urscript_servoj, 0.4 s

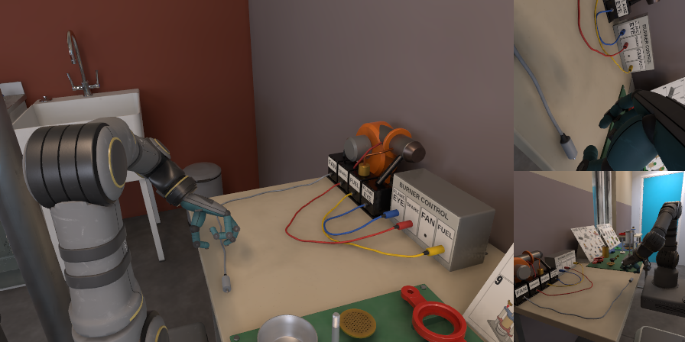R joints -73 -3 5 120 -39 88 85, 221 218 67, -5 -48 -88, 99 -11 0, 15, tips 14 20 91, 14 59 91, 6 37 62. Torso joints 387. Base. Camera 157 -401 509, 22 88 -42, 96 -26 -6
servoj([-1.2804, -0.0453, 0.0792, 2.0953, -0.6888, 1.5314, 1.4877])
rq_move(206)
set_thumb([0.014, 0.020, 0.091])
set_index([0.014, 0.059, 0.091])
set_middle([0.006, 0.037, 0.062])
set_torso([0.387])
set_base([0.000, 0.000, 0.0000])

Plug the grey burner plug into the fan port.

servoj([-1.2456, -0.0436, 0.0622, 2.2792, -0.7217, 1.3588, 1.5723])
rq_move(207)
set_middle([0.006, 0.037, 0.061])
